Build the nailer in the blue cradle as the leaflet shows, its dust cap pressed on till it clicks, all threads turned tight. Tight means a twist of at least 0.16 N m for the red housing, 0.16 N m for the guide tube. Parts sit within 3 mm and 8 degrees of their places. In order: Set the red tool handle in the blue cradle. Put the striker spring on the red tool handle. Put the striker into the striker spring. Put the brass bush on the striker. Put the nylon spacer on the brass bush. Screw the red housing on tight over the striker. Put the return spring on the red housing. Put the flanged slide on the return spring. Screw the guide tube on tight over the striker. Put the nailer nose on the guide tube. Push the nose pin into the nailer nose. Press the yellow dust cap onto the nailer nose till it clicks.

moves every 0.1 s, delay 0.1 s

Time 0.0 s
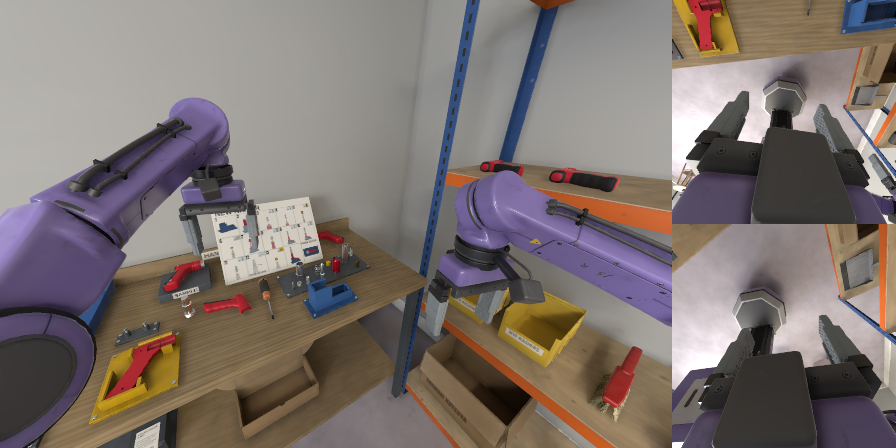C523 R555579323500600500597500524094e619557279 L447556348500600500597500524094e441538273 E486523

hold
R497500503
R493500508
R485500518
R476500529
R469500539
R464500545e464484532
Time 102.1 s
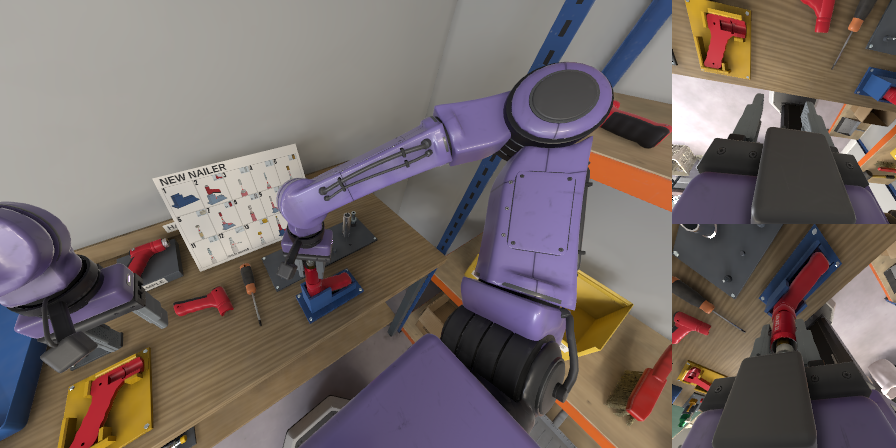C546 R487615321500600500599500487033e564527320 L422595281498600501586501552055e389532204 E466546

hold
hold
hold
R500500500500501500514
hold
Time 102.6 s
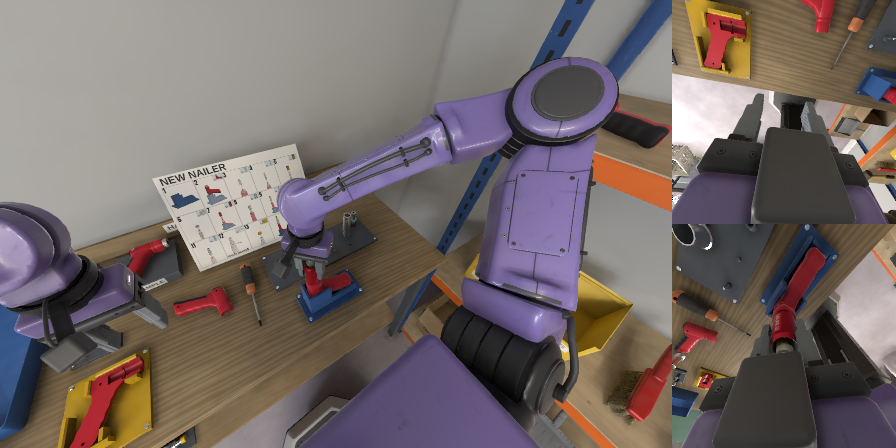C546 R487615321500600500598500478033e564525319 L422595281498600501586501552055e389532204 E466546

hold
hold
R500497500
R500491500
R500480500
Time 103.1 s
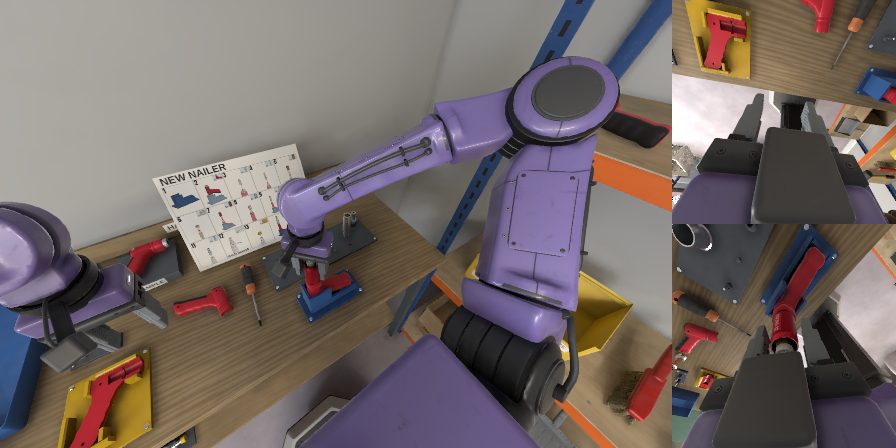C546 R487615321500600500597500477047e564525319 L422595281498600501585501552055e389532204 E466546

R500464500e511493490
R500456505e511493489
R498461518e507497495
R497479533499500499497e499503503
R495501546e492510513
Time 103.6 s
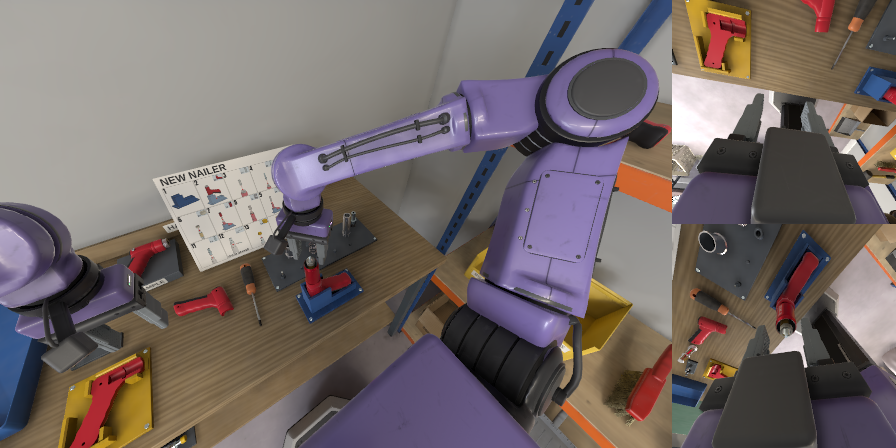C546 R487601324500600500597500477047e567523316 L422595281498600501586501552055e389532205 E466546

R494521552e487516519
R494534552e485520523
R495541550
R495544546
R496547543501500501497
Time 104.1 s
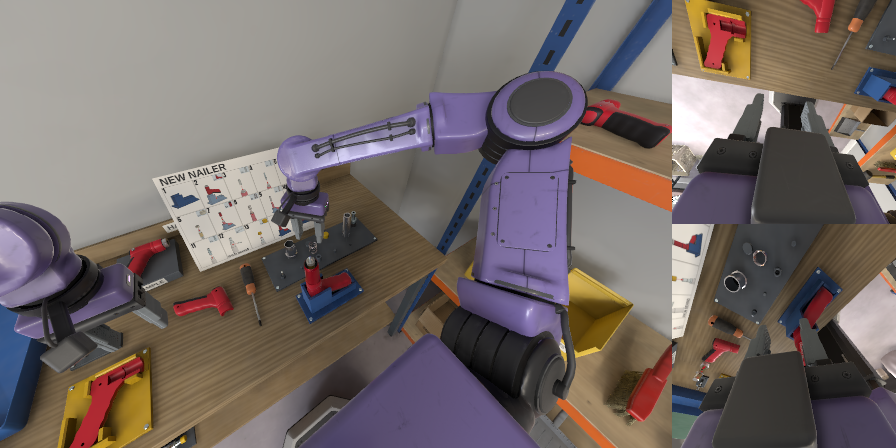C546 R485609343501600499597499477044e562529323 L422595281498600501585501552055e389532204 E466546

R496550540e482527521
R496552537e482530521
R496553534e481531519
R497548528e482528516
R497538521e486522511
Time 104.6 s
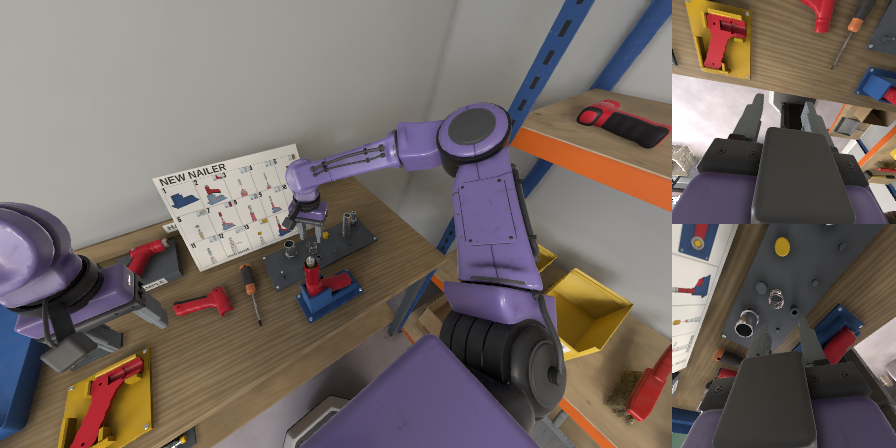C546 R483632361500600499597499477041e554540332 L422595281498600501586501552055e389532204 E466546

R498525513e491514507
R499513506e495508504
R500505502501500500500
hold
hold
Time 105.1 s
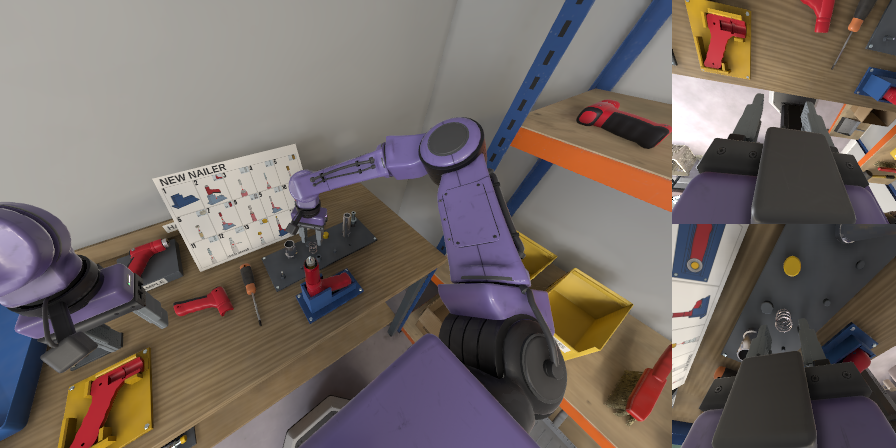C546 R482640366500600500597500477041e550547335 L422595281498600501585501552055e389532204 E466546

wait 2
R500505499
R499511499
R499515499
R499515500
R500510500
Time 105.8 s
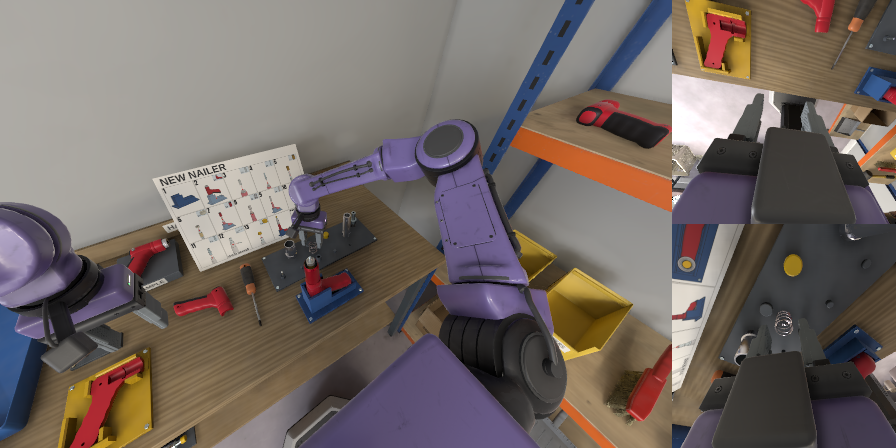C546 R482644366500600500597500477041e549548336 L422595281498600501585501552055e389532205 E466546

R500506500
hold
hold
R500500500
R500500500500500500480
hold
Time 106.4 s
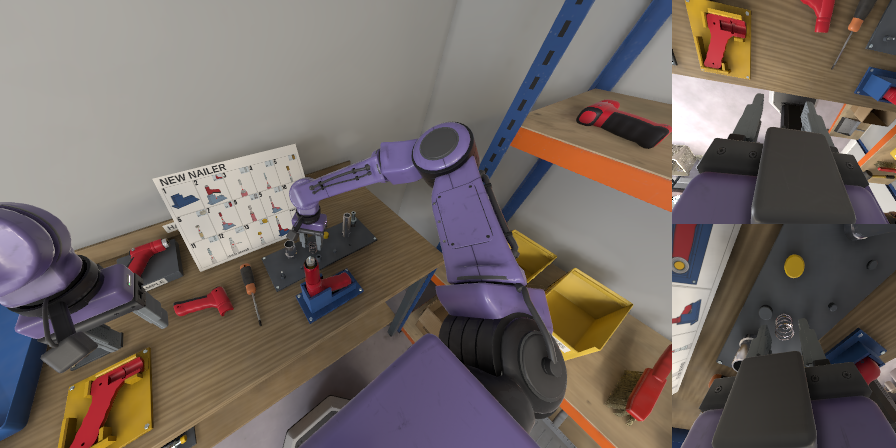C546 R482646366500600500597500477041e548549336 L422595281498600501585501552055e389532205 E466546

hold
hold
R500495500500499500500
R500488499500497500500
R500475499500492500500e510493497
R501463497500486500500
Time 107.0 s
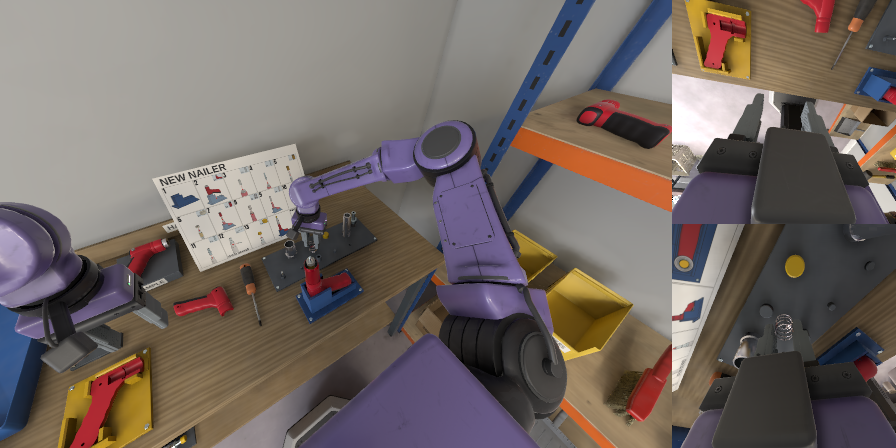C546 R482645366500600500598500478025e548548336 L422595281498600501586501552055e389532204 E466546

R501453495500480500500
R502449492500477500500
R501448488500476500500e517485491
R502449484500476499500e517486491
R502451480499476499500e516487491
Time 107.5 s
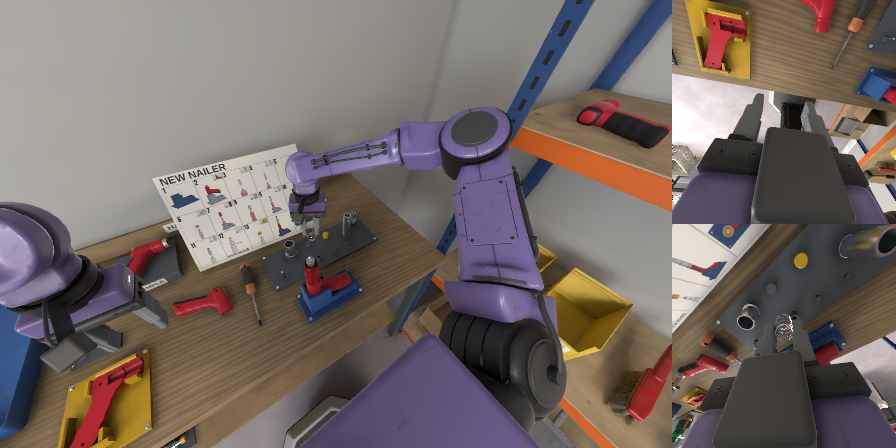C546 R482624363500600501600500509025e555542333 L422595281498600501586501552055e389532205 E466546

R503453477499477499500e515486490
R503455473499477500500e515487490
R503457469500477500500e515487489
R504460465500476500500e515488489
R505463462500476499500e514489489
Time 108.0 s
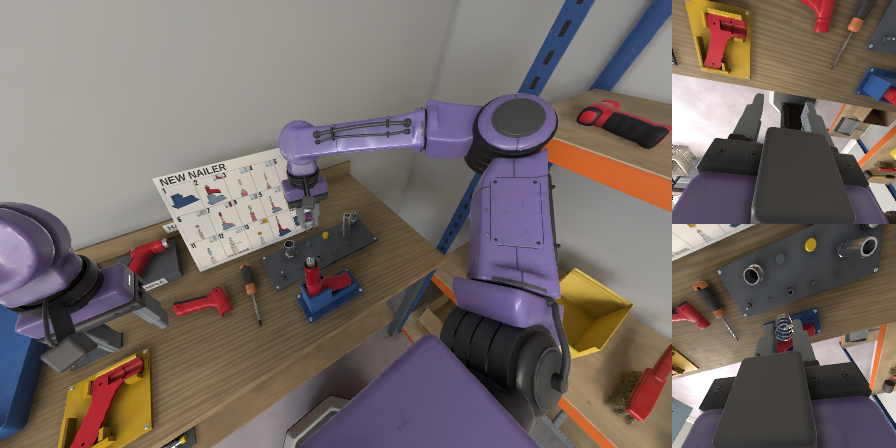C546 R483604352500600501591500542025e563537328 L422595281498600501586501552055e389532204 E466546

R505468459499476499500
R505472456499476499500
R505477453499476500500
R505483450499477500500
R505490453500479500500e508497495
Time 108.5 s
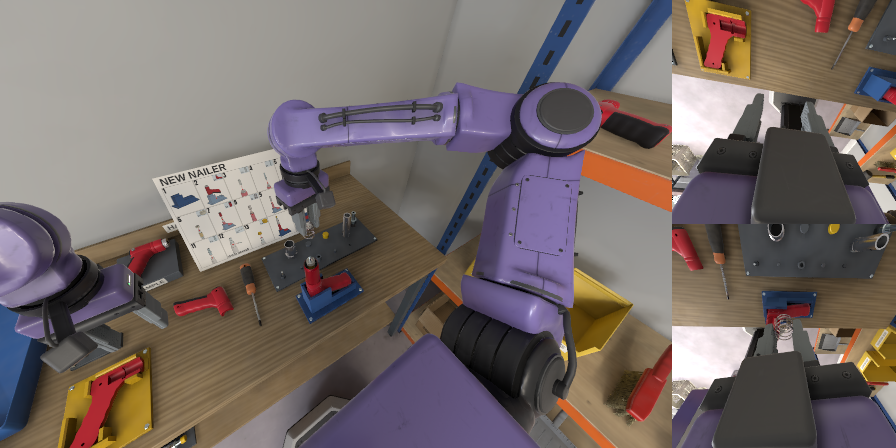C546 R486592334500600501570500571025e568532324 L422595281498600501585501552055e389532204 E466546

R504498461499483499500
R503502474499488499500
hold
hold
hold
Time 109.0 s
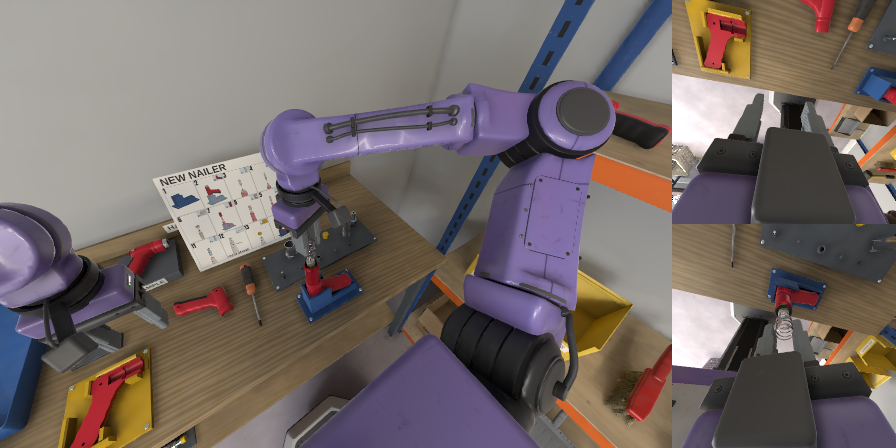C546 R487591321501600500554500584025e571531322 L422595281498600501585501552055e389532205 E466546

hold
R501507499
R501514499
R501525500
R500530500500500501500
R500530500e499512509
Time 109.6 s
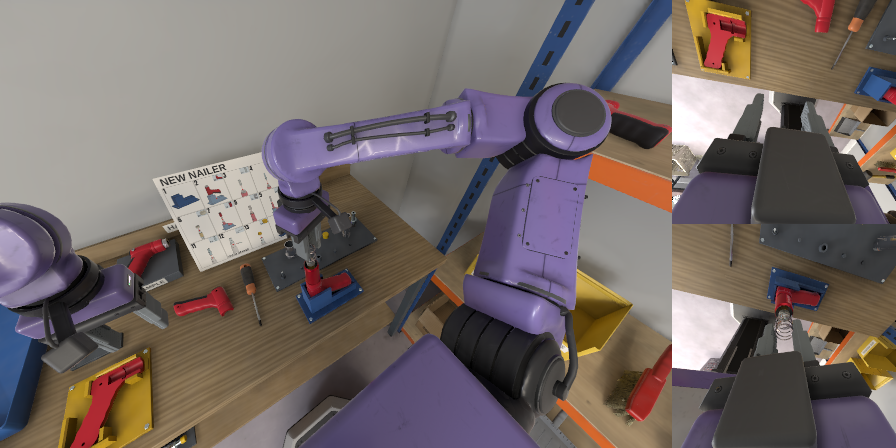C546 R487595321501600500555500584025e571532323 L422595281498600501586501552055e389532205 E466546

R500525500e499511508
R500518500e499509506
R500514500
R500509499
hold
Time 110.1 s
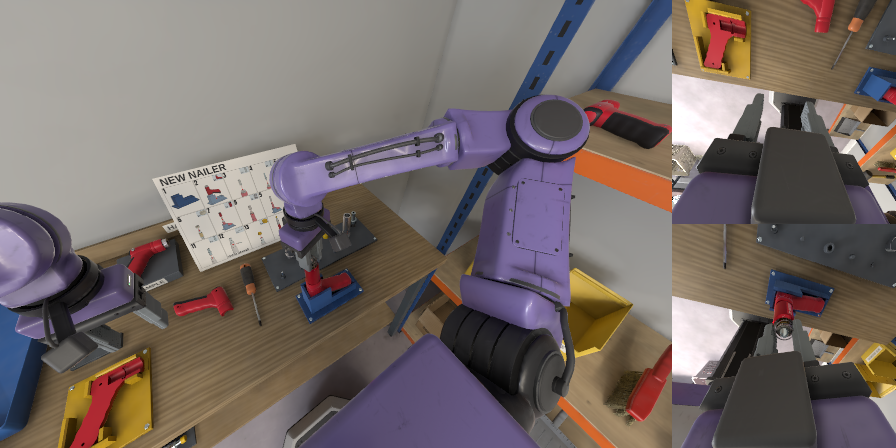C546 R487605321500600500555500584025e570536326 L422595281498600501585501552055e389532204 E466546

hold
hold
R500499500500500500513
hold
hold
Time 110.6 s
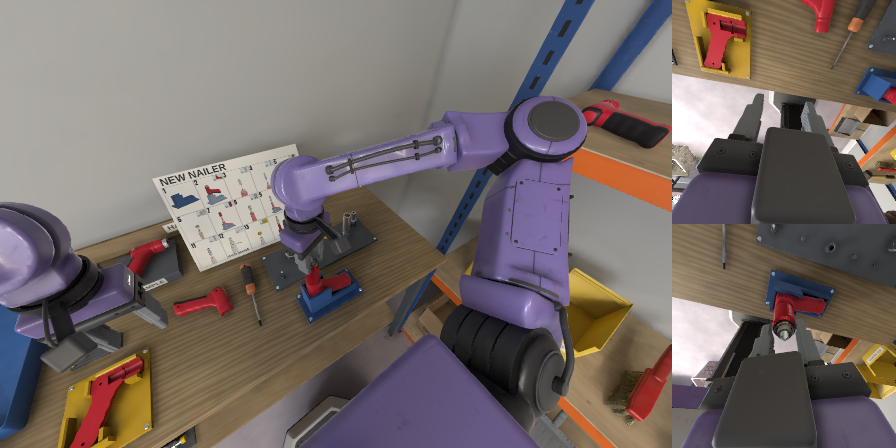C546 R487606321500600500555500584038e570537326 L422595281498600501585501552055e389532204 E466546

R500500500
R500499500
R500493500
R501484501
R502473505500504500500
R505468513500508500503
